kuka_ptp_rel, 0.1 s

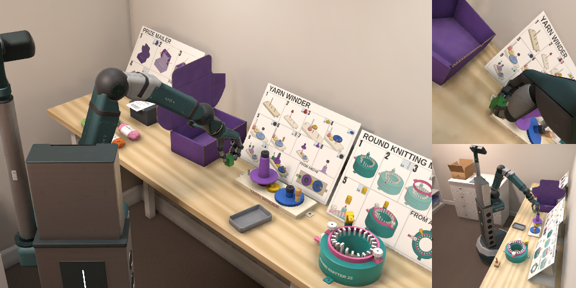R joints 60 11 116 16 -11, 328 -447 93, -9 -6 -99, 62 -78 -1, 20, tips 15 27 124, 21 60 125, 4 63 125. Torso joints 478. Base. Camera -1578 -364 1313, 85 -2 -52, -2 -100 0

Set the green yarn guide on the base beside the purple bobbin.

PTP_REL {A1 0.78, A2 2.30, A3 -3.06, A4 0.78, A5 0.08}
GRIP(5.2)
